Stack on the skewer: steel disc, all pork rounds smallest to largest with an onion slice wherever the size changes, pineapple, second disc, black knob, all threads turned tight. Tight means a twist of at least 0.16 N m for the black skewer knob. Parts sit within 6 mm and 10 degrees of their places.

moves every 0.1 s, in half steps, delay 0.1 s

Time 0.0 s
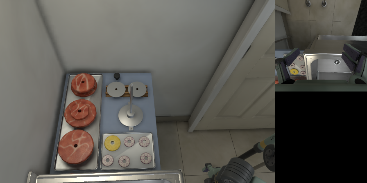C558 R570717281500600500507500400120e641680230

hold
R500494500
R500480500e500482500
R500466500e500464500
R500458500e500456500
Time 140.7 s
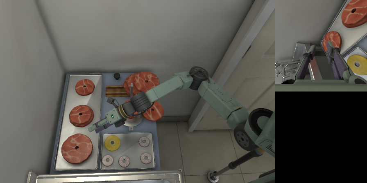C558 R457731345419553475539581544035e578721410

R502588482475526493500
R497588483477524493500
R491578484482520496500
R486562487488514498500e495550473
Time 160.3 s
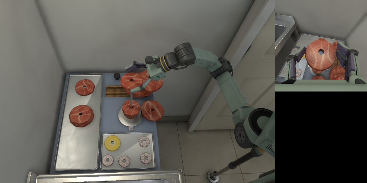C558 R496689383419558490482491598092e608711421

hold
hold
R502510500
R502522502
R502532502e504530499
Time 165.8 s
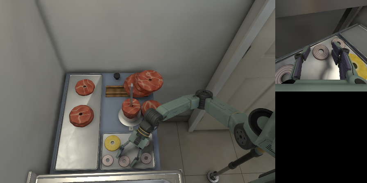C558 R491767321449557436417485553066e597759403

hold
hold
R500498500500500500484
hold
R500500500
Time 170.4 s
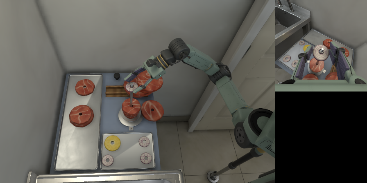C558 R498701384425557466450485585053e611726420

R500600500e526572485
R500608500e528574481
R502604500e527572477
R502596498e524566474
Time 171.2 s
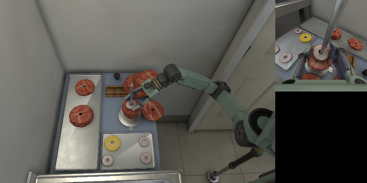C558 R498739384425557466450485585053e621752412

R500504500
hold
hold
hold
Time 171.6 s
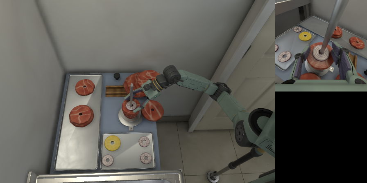C558 R498740383425557466450485585066e621752412

hold
R511494506
R526490513
R550482524
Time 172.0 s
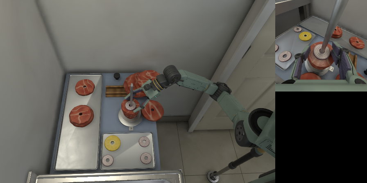C558 R500739384425557466450485585066e623752412

R567474534500498502500
R553478543495490505500
R524488544488480510540
R491496543485472513540
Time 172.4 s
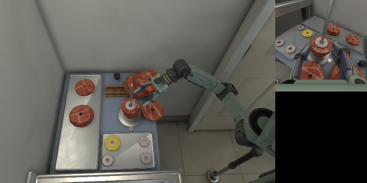C558 R511735392425554461446486583066e631754410

R464502538483470513540
R440504535482470511540
R428506534482474509540
R413504529482476500500
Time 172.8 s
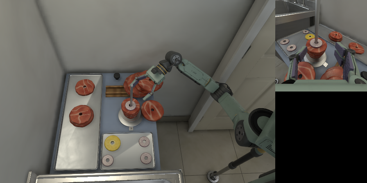C558 R502735401433540438430491570093e615752412

R403504517484482491500
R396508500487486485500
R396516487489490484500
R395522483493494484500
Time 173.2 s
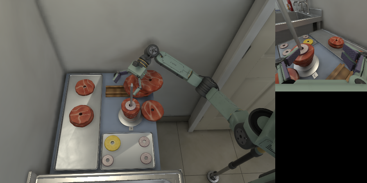C558 R481736403445535424420504560120e589738411

R395524485499502485500
R396524487505510487500
R397524483510514490500
R407528475520520494500
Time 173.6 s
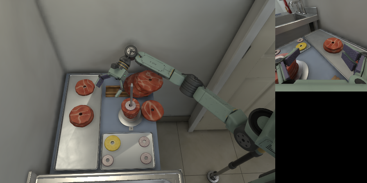C558 R458741400449540424421513560120e565725401

R415530467527526497500
R427534457531526500500
R442538452528524504500
R454542454524520505500
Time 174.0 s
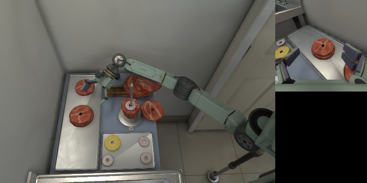C558 R441748391439553442432502573120e564727399

R463544462518516504500
R475536474510510502500
R485524485
R493512495502502500500
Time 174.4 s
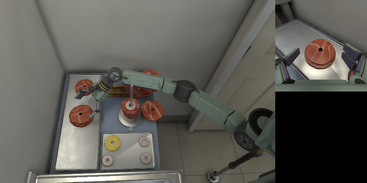C558 R433756384432557453439492579120e563730397

hold
hold
hold
hold
R495510495
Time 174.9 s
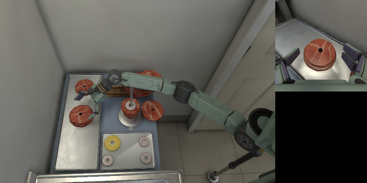C558 R433757384432557454440492579120e563730397

R490520490
R482530486
R480534486
R482530486
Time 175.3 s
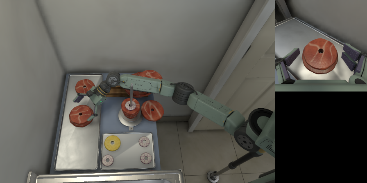C558 R430762381432557454439492579120e560732393

R488522489
R493510495
hold
R500500500
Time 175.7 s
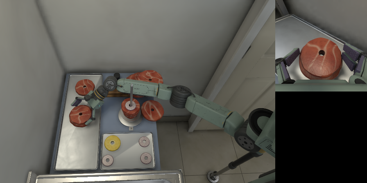C558 R428766379432557454440492579120e558733391

R500500500500500500487
hold
hold
hold
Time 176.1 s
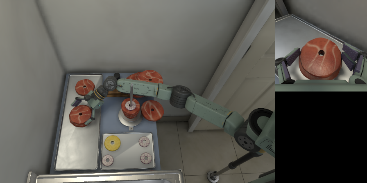C558 R428766380432557454440492579114e558733391

hold
hold
hold
hold
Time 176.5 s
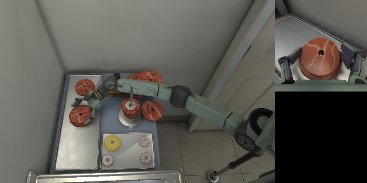C558 R428765380432557454440492579110e558733391

R500488500500500500496
R502470500500500502500
R511446508502502509500
R525434517505506515500
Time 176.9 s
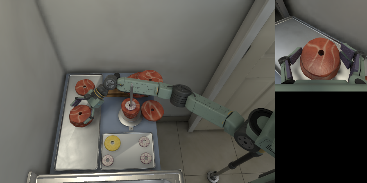C558 R428761380431557455440491579109e559732392

R544440527507510524500
R554448535508514530500
R557450540508516530500e595542547
R553444541509518528500
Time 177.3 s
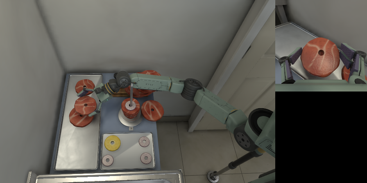C558 R438749387418545466451475584109e575735404

R544432546507524524500
R537416550505528517500
R528404544499528504500
R519398536495528495500
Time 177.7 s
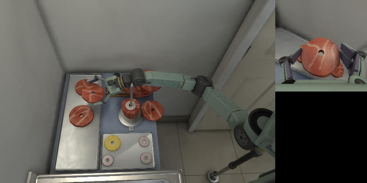C558 R448730398407533487475465590109e592735413

R518398522493522486500
R523396509490518480500
R536402493489510475500
R551408478489500475500
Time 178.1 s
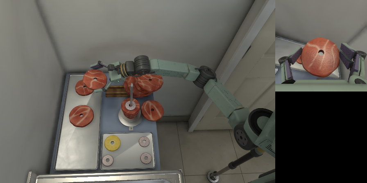C558 R453710401410543497484473595109e590723415

R564418468488494479500
R571428461489490482500
R578436458491486486500
R584440456490482488500e523478507
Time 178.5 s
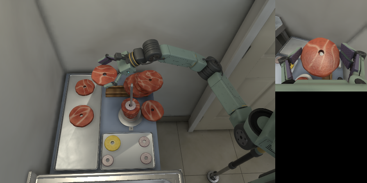C558 R467693393418556489476484596109e592707417

R586456456491476492500e529498510
R586474458493472495500e533512511
R579502471494474499500e540532512
R568526485496480501500
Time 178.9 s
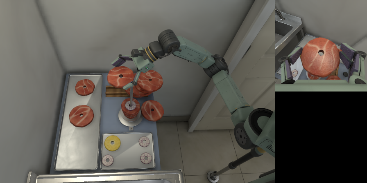C558 R488685383424559471458491590109e601708420

R548526495497488504500
R531520498
hold
R504504501
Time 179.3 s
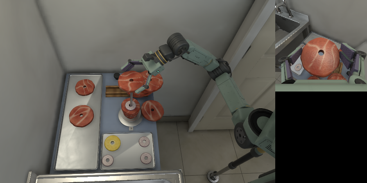C558 R495690383425557466454491588109e607714421

hold
hold
hold
R500510502
R502524502
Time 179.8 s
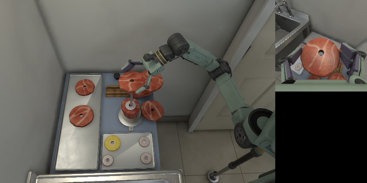C558 R495691383425557466454491588109e607715421

R502534502
R502542502
R500552500
R500562500
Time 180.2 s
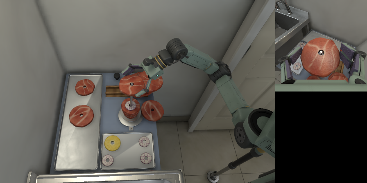C558 R495700383425557466454491588109e610721421

R500580500
R500596500
R502604500e522576480
R502602500
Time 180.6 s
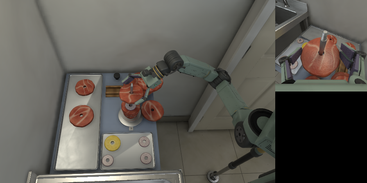C558 R495720383425557466454491588109e615736418

R502592500500500498500
R500578500
R500554500
R500534498500500500511
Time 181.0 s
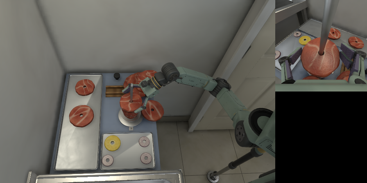C558 R495738383425557466454492588109e619747414

R502514498
hold
hold
hold
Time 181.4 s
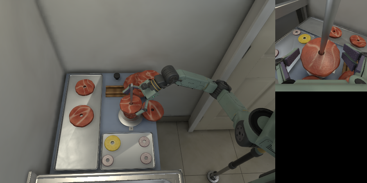C558 R496739383425557466454492588120e620749413

hold
R511496506
R526490513
R548480524
R560474535498500500500
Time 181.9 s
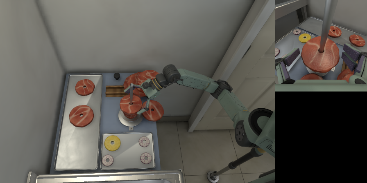C558 R500738385425557466454492588120e625749413

R540472553493496496500
R502476570485494495500
R459486573481494492500
R429496567481496492500
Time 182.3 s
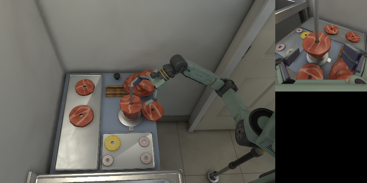C558 R506733396427556461452498588120e627746414

R414502560484502491500
R412508554488508487500
R407514549495516487500
R403520544500522488500
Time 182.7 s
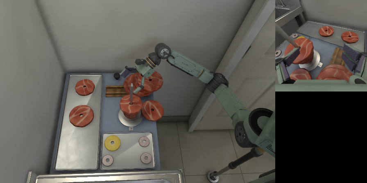C558 R487733411432557454453514587120e606734417

R402524540504526491500
R401528535505526493500
R400534531509528496500
R403540527511528496500
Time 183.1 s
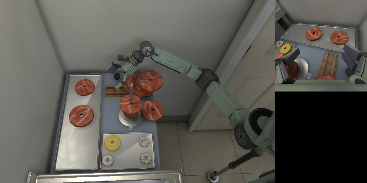C558 R465739419429563467470515594120e590727414

R407542526516530501500e440494474
R414546524519530506500
R422548521520530510500
R431548519522528515500
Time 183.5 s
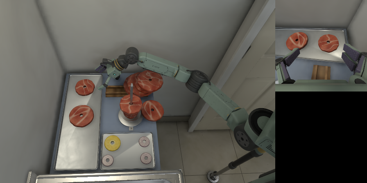C558 R448747424425565486487506599120e579726410

R442550513520520514500
R451550509514514511500
R464540505509508506500
R479526502
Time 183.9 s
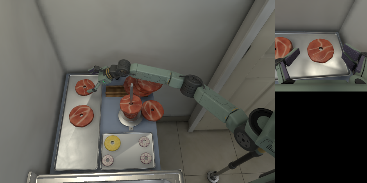C558 R434759428419558507503493600120e571730404

R490512500502502502500
hold
hold
hold
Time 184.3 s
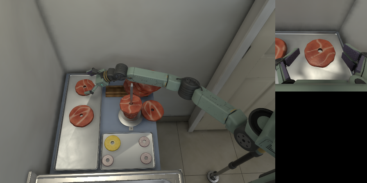C558 R432761428419557508505492600120e570731403

hold
R494510501
R486518499
R478528498
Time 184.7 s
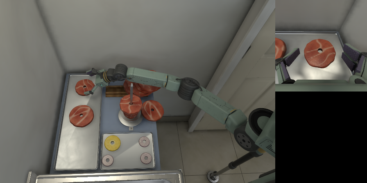C558 R431763428419557508505492600120e568731401

R476534497
R480530500
R484522501
R492510500
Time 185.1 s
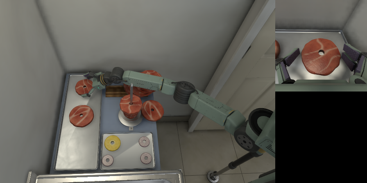C558 R426769428419557508504492600120e562731396

hold
R500500502
R500500500500500500486
R500500500
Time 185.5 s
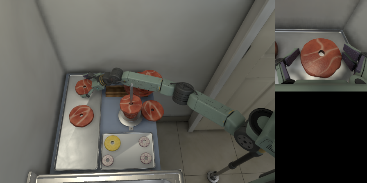C558 R426770428418557508504492600120e562731395

hold
hold
hold
hold
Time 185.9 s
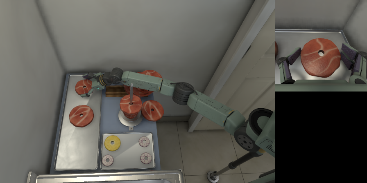C558 R426769428418557508504492600112e562731395

hold
hold
R500488500
R502470500502500500496
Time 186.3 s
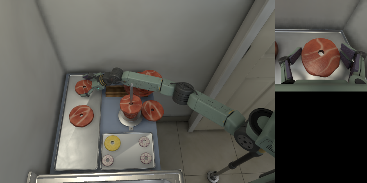C558 R426769428419558508504492600110e562731396

R511440498503500505500
R524420493505500507500
R544414486507500507500
R559416481506502509500
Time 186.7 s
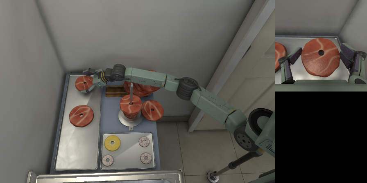C558 R431754426416554511506488599110e571728404

R565418480505506507500
R563416480502510500500e551488533
R557410479499514494500e530466524
R550410475496514489500e515448517
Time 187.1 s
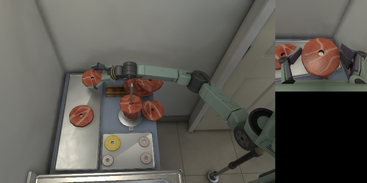C558 R444738422416552518512486598110e582727411

R547410467495512485500
R547412456493512482500
R547420446493506482500
R547426440495500487500
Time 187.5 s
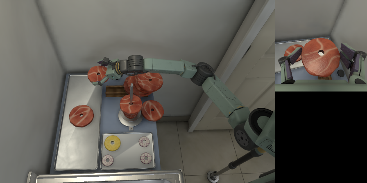C558 R456717412425562523520488597110e584711414

R549426440496494489500
R553422441496488491500
R556422446495484495500
R557422450494480499500
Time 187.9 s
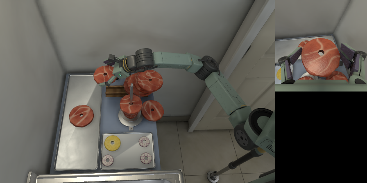C558 R465703401428567517514490599110e586704415

R562422453494478501500
R566426456495476503500
R569446461496472509500
R571472463497470516500e553548521
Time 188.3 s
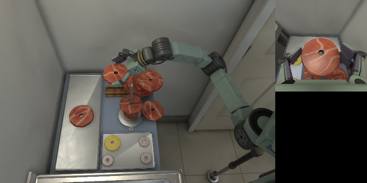C558 R479687391424565503497493600110e593699417

R566502468499478516500e549562518
R556522473502486511500
R541524478501492506500
R523514486500496502500
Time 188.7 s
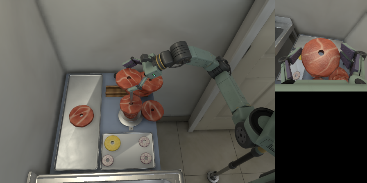C558 R493688385419558492484491598110e604709421

R509506494
R502502498
hold
hold
hold
